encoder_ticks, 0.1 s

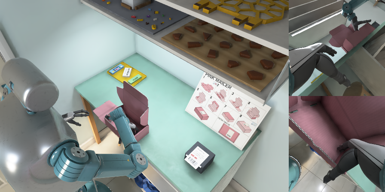R joints 50 19 -70 100 31 -101 63, 404 -79 846, -37 -19 -91, 93 -1 -38, 96, tips 15 -12 123, 21 106 124, 4 107 125. L joints -29 9 18 92 132 -54 -125, 306 268 794, 69 -38 -62, -54 30 -79, 96, tips 15 12 123, 21 -106 124, 4 -106 126. Torso joints 349. Base. Camera 4 -687 1962, 46 51 -73, 73 -69 -3
2619,2260,1248,3185,2396,897,2761,96,15,-12,123,21,106,124,4,107,125,1715,2151,2253,3092,3545,1436,622,96,15,12,123,21,-106,124,4,-106,126,349,0,0,2048

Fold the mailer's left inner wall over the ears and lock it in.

2612,2268,1242,3167,2388,920,2748,96,15,-12,123,22,106,124,4,107,125,1715,2151,2253,3092,3545,1436,623,96,15,12,124,21,-105,125,4,-106,126,349,0,0,2048
